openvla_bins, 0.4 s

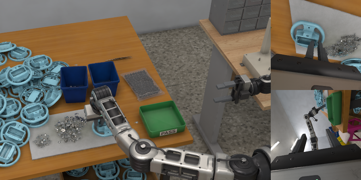R 324 14 1760, -96 17 -24, -3 74 67, 60. L -142 126 1747, -12 51 85, -96 16 -23, 13. Camera 1304, 3 -75 -66

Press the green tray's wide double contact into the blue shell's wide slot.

128 128 128 128 128 128 140 129 127 127 130 128 128 29
